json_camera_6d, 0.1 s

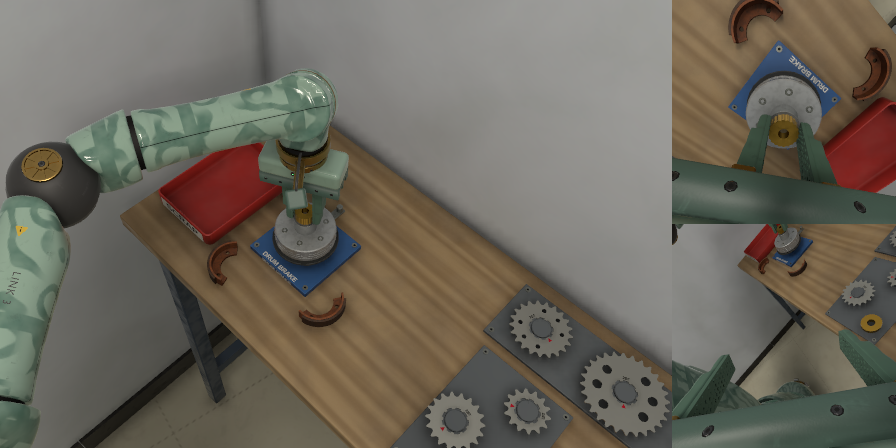R 82 299 517, -37 -23 90, 93 1 38, 110. L -45 -19 932, -3 59 81, -96 -25 15, 28. Camera 1673, 3 -58 -82
{"right": {"position": [0.082, 0.299, 0.517], "rotation": [0.098, -0.974, -0.205, 0.926, 0.014, 0.378], "gripper": 0.110}, "left": {"position": [-0.045, -0.019, 0.932], "rotation": [-0.292, 0.767, -0.571, -0.956, -0.250, 0.153], "gripper": 0.028}}

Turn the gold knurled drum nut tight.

{"right": {"position": [0.082, 0.299, 0.517], "rotation": [0.098, -0.974, -0.204, 0.926, 0.014, 0.378], "gripper": 0.110}, "left": {"position": [-0.044, -0.019, 0.933], "rotation": [-0.695, 0.572, -0.436, -0.719, -0.570, 0.397], "gripper": 0.000}}
